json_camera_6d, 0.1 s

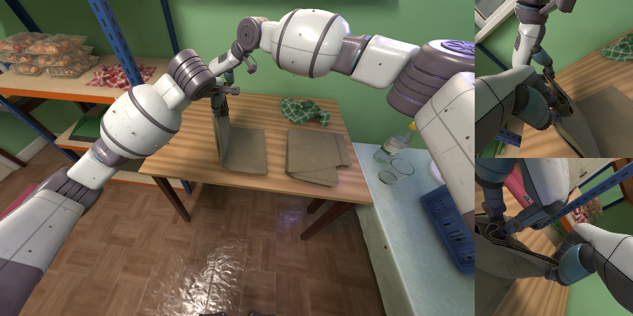R -62 -293 719, 1 31 95, -100 -6 3, 0, tips 25 44 155, 30 65 155, 11 61 155. L -74 -183 640, 1 48 88, -5 88 -48, 0, tips 22 -44 154, 31 -64 155, 5 -59 153. Base. Head 0 52. Camera 1385, 0 -62 -78
{"right": {"position": [-0.062, -0.293, 0.719], "rotation": [-0.065, 0.948, -0.311, -0.998, -0.057, 0.034], "gripper": 0.000, "thumb": [0.025, 0.044, 0.155], "index": [0.030, 0.065, 0.155], "middle": [0.011, 0.061, 0.155]}, "left": {"position": [-0.074, -0.183, 0.640], "rotation": [0.999, 0.041, -0.030, -0.050, 0.878, -0.475], "gripper": 0.000, "thumb": [0.022, -0.044, 0.154], "index": [0.031, -0.064, 0.155], "middle": [0.005, -0.059, 0.153]}, "base": [0.000, 0.000, 0.000], "head": [0.001, 0.902]}

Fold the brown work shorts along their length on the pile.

{"right": {"position": [-0.063, -0.295, 0.718], "rotation": [-0.058, 0.950, -0.306, -0.998, -0.049, 0.036], "gripper": 0.000, "thumb": [0.026, 0.085, 0.137], "index": [0.029, 0.039, 0.143], "middle": [0.007, 0.049, 0.148]}, "left": {"position": [-0.073, -0.182, 0.639], "rotation": [0.999, 0.045, -0.030, -0.054, 0.877, -0.478], "gripper": 0.000, "thumb": [0.026, -0.081, 0.136], "index": [0.028, -0.037, 0.142], "middle": [0.007, -0.050, 0.148]}, "base": [0.000, 0.000, 0.000], "head": [0.000, 0.901]}
